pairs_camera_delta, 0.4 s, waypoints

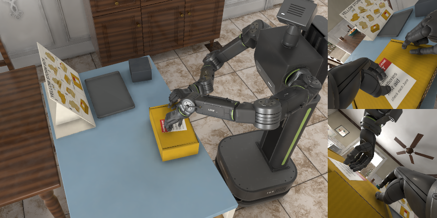R 36 -10 1522, -67 70 24, -57 -28 -77, 5, tips 13 28 104, 13 53 105, 6 37 62, -8 34 55, -18 33 50. L 50 72 1452, 16 60 78, 98 -3 -19, 22, tips 13 -21 105, 18 -56 105, 4 -55 104, -10 -58 102, -23 -60 92. Base. Camera 2046, -1 -67 -74

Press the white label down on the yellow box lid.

R: position x=+0 y=+4 z=+3 rotation rx=-0.2 ry=+0.2 rz=-0.1 grip=+24 thumb thumb_x=-1 thumb_y=-24 thumb_z=+2 index index_x=+0 index_y=-1 index_z=+0 middle middle_x=+0 middle_y=+0 middle_z=+0 ring ring_x=+0 ring_y=+0 ring_z=+0 little little_x=+1 little_y=+0 little_z=-1 | L: position x=-26 y=-21 z=+22 rotation rx=-0.1 ry=-0.2 rz=+0.1 grip=+5 thumb thumb_x=+0 thumb_y=+0 thumb_z=+0 index index_x=-1 index_y=-3 index_z=+1 middle middle_x=-1 middle_y=-7 middle_z=+2 ring ring_x=+0 ring_y=-1 ring_z=+0 little little_x=+0 little_y=+0 little_z=+0 | base forward=+0 left=+0 turn_left=+0.0
